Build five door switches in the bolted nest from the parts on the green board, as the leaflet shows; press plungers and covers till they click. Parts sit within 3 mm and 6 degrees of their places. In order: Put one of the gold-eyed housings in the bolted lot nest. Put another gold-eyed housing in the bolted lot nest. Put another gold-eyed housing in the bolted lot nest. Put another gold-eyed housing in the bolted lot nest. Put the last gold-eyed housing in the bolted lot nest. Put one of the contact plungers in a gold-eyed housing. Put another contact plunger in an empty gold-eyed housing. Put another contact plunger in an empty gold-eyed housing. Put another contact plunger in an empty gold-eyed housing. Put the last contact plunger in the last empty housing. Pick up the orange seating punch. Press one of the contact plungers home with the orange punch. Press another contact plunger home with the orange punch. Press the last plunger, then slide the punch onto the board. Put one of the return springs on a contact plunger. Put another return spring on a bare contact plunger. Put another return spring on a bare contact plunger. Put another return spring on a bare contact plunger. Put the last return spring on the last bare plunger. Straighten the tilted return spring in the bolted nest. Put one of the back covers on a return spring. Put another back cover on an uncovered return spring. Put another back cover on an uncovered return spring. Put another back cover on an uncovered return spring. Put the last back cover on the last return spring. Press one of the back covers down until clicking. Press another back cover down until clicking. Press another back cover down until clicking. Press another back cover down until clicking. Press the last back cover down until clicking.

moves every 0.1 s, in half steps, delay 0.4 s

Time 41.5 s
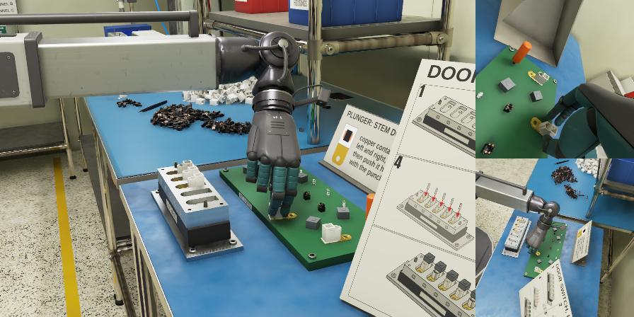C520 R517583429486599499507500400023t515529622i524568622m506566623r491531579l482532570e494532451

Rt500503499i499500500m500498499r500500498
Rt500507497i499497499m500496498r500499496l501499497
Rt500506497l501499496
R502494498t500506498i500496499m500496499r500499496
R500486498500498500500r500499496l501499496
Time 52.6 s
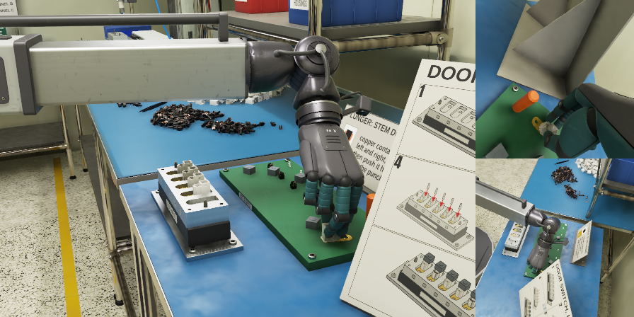C520 R534582410487599497525500403010t515535621i524561622m506559623r491531576l482532568e506532434

R456472514496422498500r500499496l500500497
R457478512496414496500
R459482510497412494500r500499496l500500498
R461484510497412494500
R461484510499412494500
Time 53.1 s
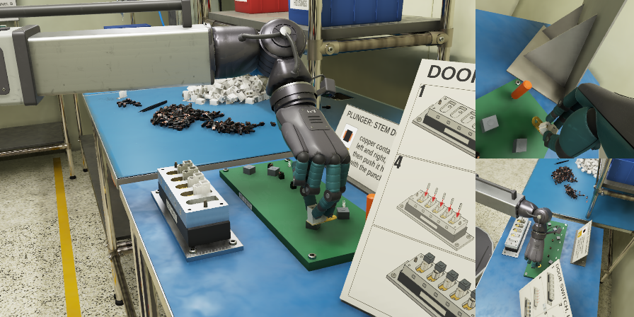C520 R528575412489599491555498416010t515535622i524561622m506559623r492529571l484531561e494527434

R463484507501412494500r500501498
R465484507503412492500
R467484505503412492500
R467484505503412494500r500500497
R467484505505412494500
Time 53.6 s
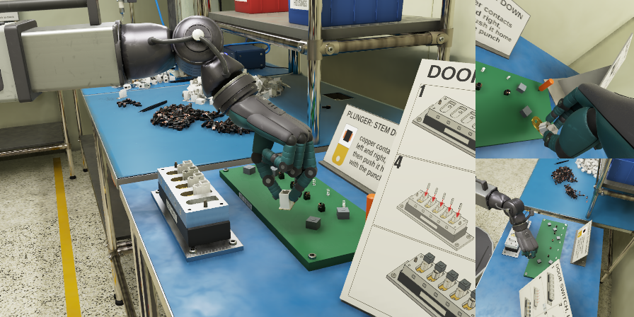C520 R518571415504599484598493480010t515535622i524561622m506559623r492528567l483531559e466524424

R469486505507412495500
R469486505508412497500
R469486505508412497500
R467494505508410499500
R465504507508410499500
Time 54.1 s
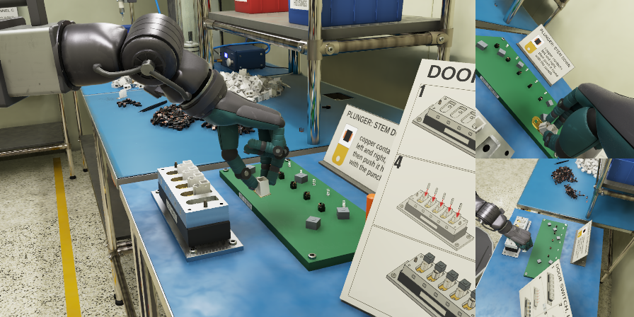C520 R509566417519598494583488555010t515535622i524561622m506559623r492529566l483531558e454522405

R463512507508410501500
R463516507508412503500
R463520509508420505500
R465520509508432505500
R477512506504456504500
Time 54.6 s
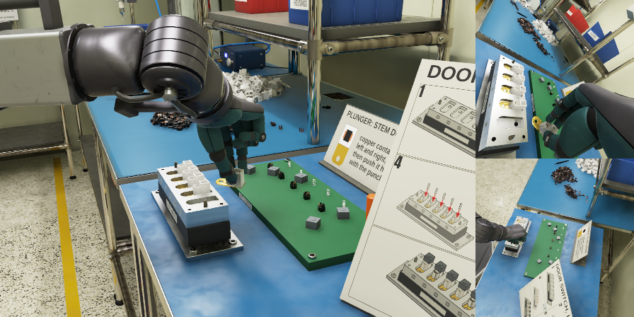C520 R500565419519597514519482597010t515535622i524561622m506559623r492529566l483531558e463522390

hold
hold
hold
R500506496504500498500
R501512494509500495500
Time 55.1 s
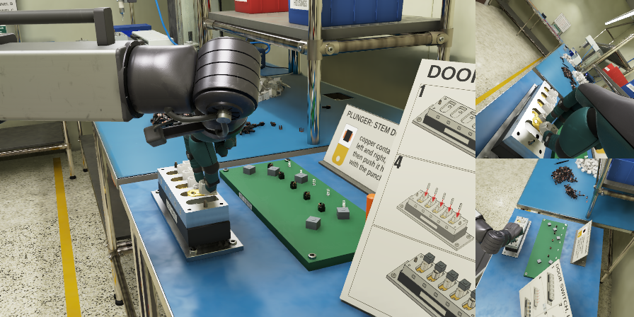C520 R491569421506596526465478591010t515535622i524561622m506559623r492529566l483531558e477527389

R501512494
R503508494
R503506494
R502506496498500500500
R502506500492500497500
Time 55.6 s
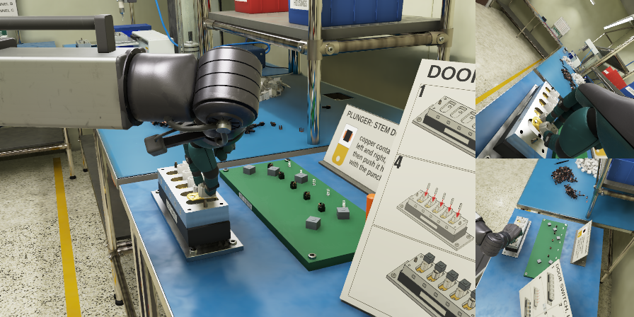C520 R491570421508595529464475590010t515535622i524561622m506559623r492529566l483531558e477529388

R500504504484500494500
R499504506481500492500i499498500m500494498
R499504508479500492500
R499504508480500494500
R499504506484500494500
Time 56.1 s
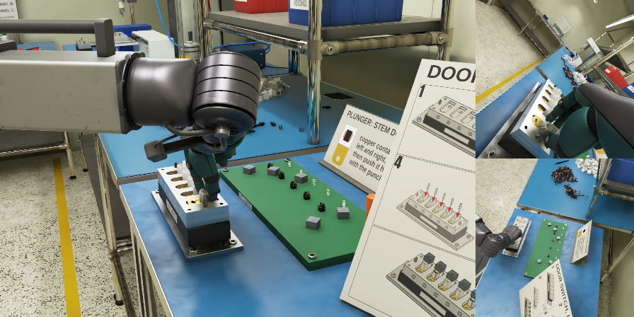C520 R491572420509596526464479591010t515535622i524561622m506560623r492529566l483531558e477530387

hold
hold
Rt500505499m499495498r500501499l501500502
Rr500501500
Rt500504499i500499500m499496499
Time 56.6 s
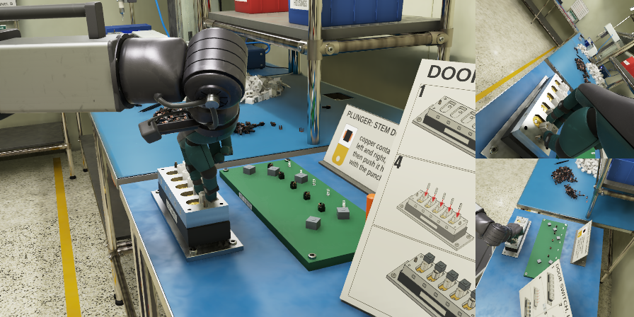C520 R491573421515598511463495593010t515535621i523561622m507559623r492529566l483531558e473526394

Rt500501499m500499499r500500499l499500500
Rt500500499i500501500m501500500r500499499l500500499
Rt500499500m501501500
Ri500501500m500501500
Rt500499500i500502500m500501500
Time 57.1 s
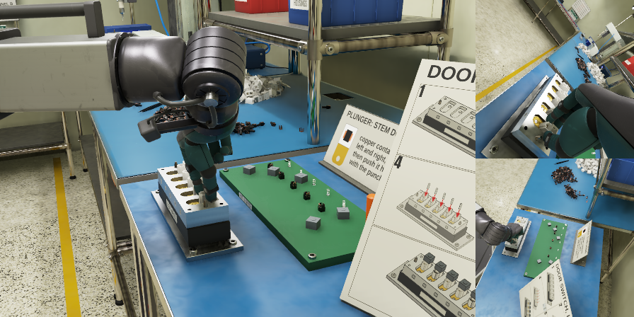C520 R491573421515598511463495593010t515535622i523561622m506560623r492530567l483531559e473525395

Rt500498500i500503500m500503500
Ri500502500m500502500
Rm500503500r499500502l500500502
Rr499501506l500501505
Rt500499500m499501499r499501506l500500505
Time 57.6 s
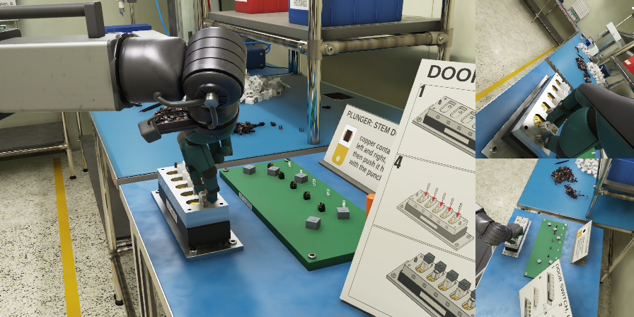C520 R491573421515598511463495593014t515533622i523563623m507562624r493529566l483531558e473525395

R500496500r500500505l500501508
R500490500r500500504
R502484500r500501503
R502478500r500501502l500501502
R502468502r500501502l500501502
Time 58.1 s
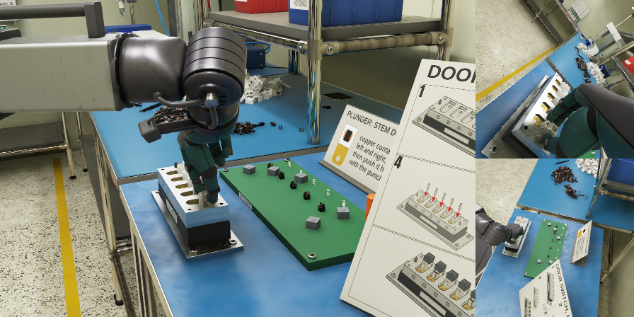C520 R491573421515598511463495593018t515531622i523564623m507565623r492530572l482531563e473525395

R500462500r500501502l500501502
R500472500l500501502
hold
Rl500500501
Rl500500501
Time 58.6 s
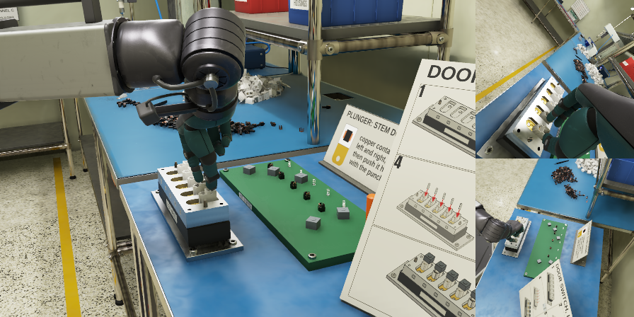C520 R491567421515598511463495593018t515531622i523564623m506565623r492531577l482532568e473521395

B499500500
B491502500
B476506500
B462510500
B456511500
B459510500
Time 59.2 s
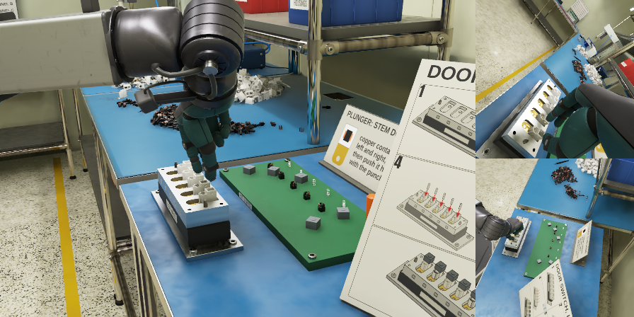C520 R491564421515598511463495593018t515531622i523564623m506565623r492531578l482532570e473518395

R504502500 B470507500
hold
hold
hold
hold
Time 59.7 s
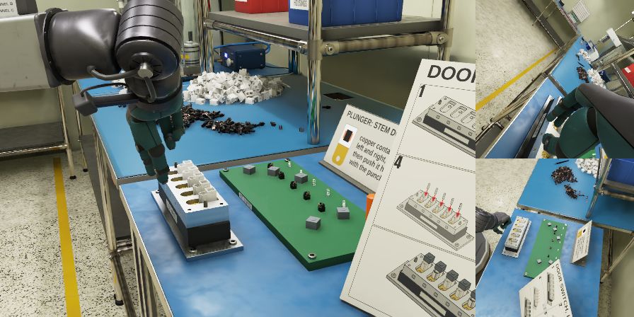C520 R472564419515598511463495593018t515531622i523564623m506565623r492531578l482532570e455518393

hold
hold
hold
hold
Rt500498501i500503501m500499500
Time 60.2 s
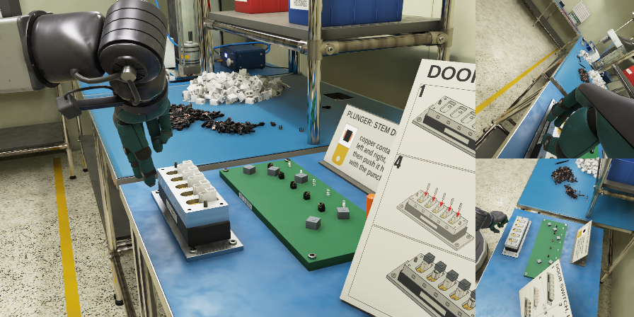C520 R470565419515598511463495593018t515531622i523564623m506565623r492531578l482532570e452518392

Rt500489502i499514501m499492495
Rt500475503i498527499m499482485
Rt501469501i495532496m500477476
Rt500471498i495525495m500484476
Rt500481497i494513496m501491484
Rt500491498i497505498m501495491
Rm501497493
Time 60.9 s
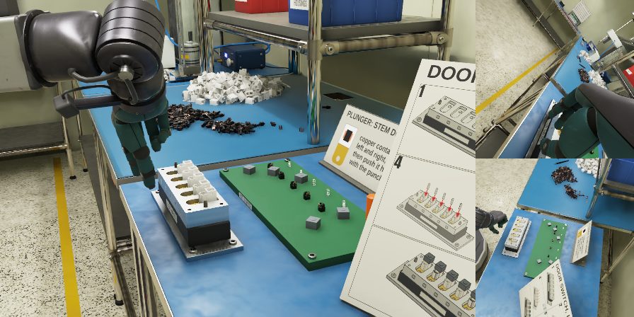C520 R469564419515598511463495593032t515520624i522578624m506555617r492531578l482532570e452518392

Ri499500500
R513498511500508500500t500503500i500496501
R531496529500520498500t500507500i500493502
R552494549500534496500t500510500i500491503m500500499
R566494563499550494500t500510500i500493502
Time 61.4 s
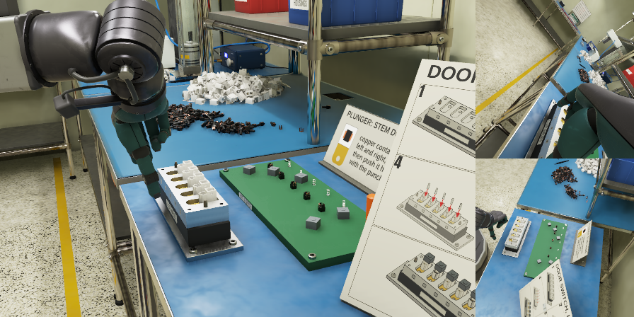C520 R469564419515598511463495593065t515490622i516603619m506537590r492531578l482532570e452518392

R574500569499562492500t500510496i500493499
R574512571499568492500t500511489i500491493
R574524571499574490500t500510487i500490487
R574532571497578490500t501508489i501490485
R572534571495580489500t501508493i501490490
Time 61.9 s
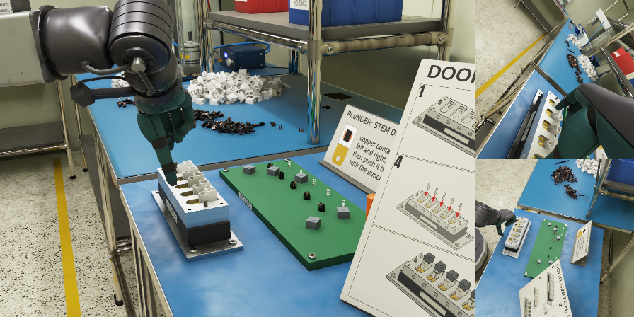C520 R479564428519598506485496599050t515500622i516594621m507536587r492531578l482532570e453517400

R572534571493580491500t501509495i501490496
R574536571493578491500t501510497i501490499
R576536572493574491500t501510498i501490499
R574534569493566493500t501510499i501495499
R570534567492558495500t500505500
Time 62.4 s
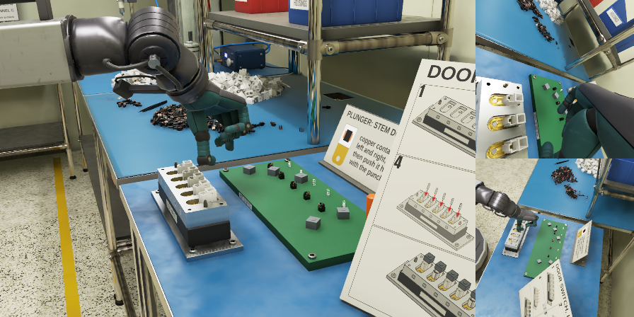C520 R498570445523597489549499587026t516516607i516578606m507536587r492531578l482532570e452522422

R559532556494546495500t500500499i501495498m500499499r500500498l501500499
R544528540494534495500t500495500i500499500m499500500r499500500l500500501
R526520523496520498500t500499500i500498501l500500501
Rt500502500i500500501m500500501
R502502500t500507498i501493497m500499498r500499497l501500499
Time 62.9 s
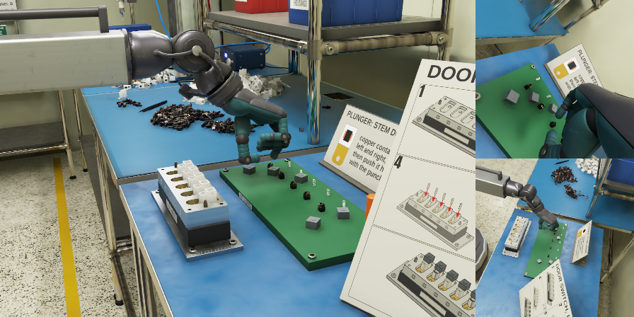C520 R516579462513595471590501543006t518530604i518567605m507536587r492531578l482532570e462530454

Rt500501500i500500499m501500500r500500499l501500500
Rt500502500i500499500
Rt500499501i499503502m500501501
hold
hold
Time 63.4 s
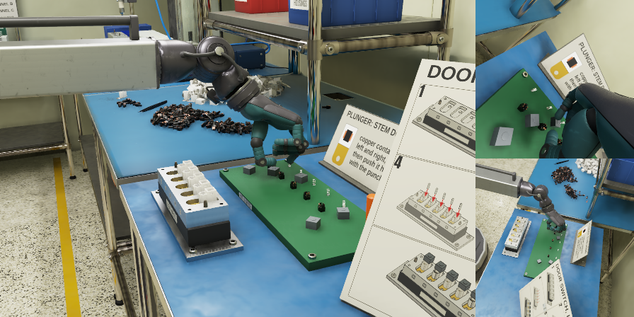C520 R522583467509594467596500527004t518531604i518563604m506536586r491531578l482532570e469534464

hold
hold
R500498498
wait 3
R500508498500506500500
R500514498500510500500
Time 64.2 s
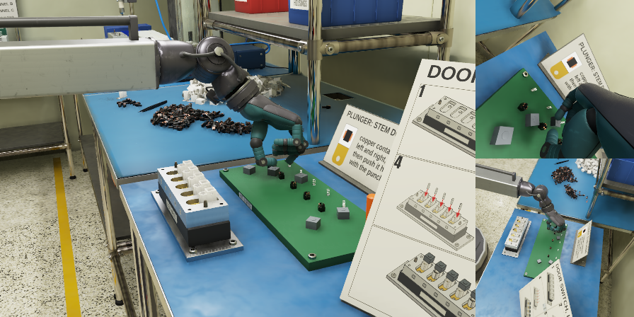C520 R522583467509594467596500527004t518531604i518564605m506536587r491531578l482532570e468534464

R500518498500510500500
R500518498500508500500
R500518498
R500514498
R502508498
R502504498t500502500i500498499
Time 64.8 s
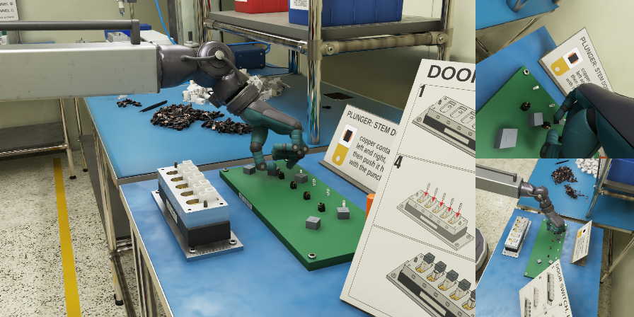C520 R522585467508594467598500521004t518531604i518564605m506536587r491531578l482532570e469536465

Rt500505500i501495499
R500502500
Ri501496499
Rt500502500
Rt500502500
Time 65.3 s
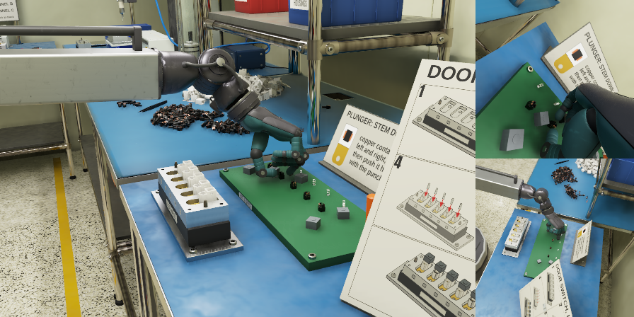C520 R522588467507594466598500520003t518532604i518563605m506536587r491531578l482532570e469539466

Rt500501500
Rt500500498i500497498m500499498r500500498l501500499
R500498498m500498496r501499496l501499497
R500492498t500502498i500496498m500498496l501499496
R500484498m500498496r500499496l501499496
R502480498m500498496r500499496l501500496
